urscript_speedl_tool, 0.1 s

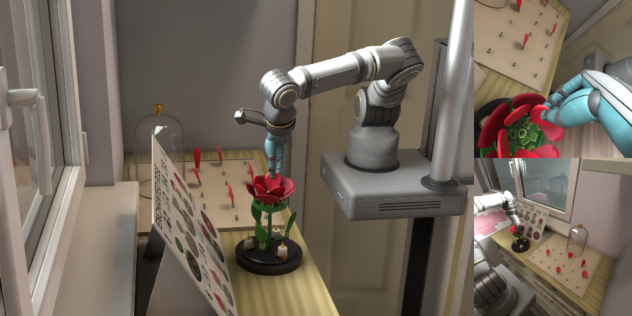R 84 519 1218, -7 97 -22, 20 23 95, 0, tips 12 34 104, 17 44 105, 3 45 105. Base. Camera 711, 0 37 93, 100 -1 0

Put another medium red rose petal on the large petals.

speedl(in_tool([-0.001, 0.007, 0.006, 0.00, 0.00, 0.00]), a=5)
rq_move(255)
set_thumb([0.000, 0.000, 0.000])
set_index([0.000, 0.000, 0.000])
set_middle([0.000, 0.000, 0.000])
set_base([0.000, 0.000, 0.00])
